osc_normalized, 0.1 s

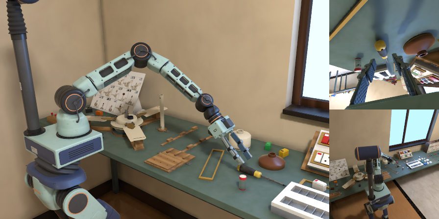R 454 -573 69, 1 -71 -71, 100 1 0, 52. Base. Camera -651 -1167 689, 69 65 -31, 67 -74 -3

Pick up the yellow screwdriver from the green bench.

[0.000, 0.000, 0.000, 0.000, 0.000, 0.000, 0.24, 0.000, 0.000, 0.000]
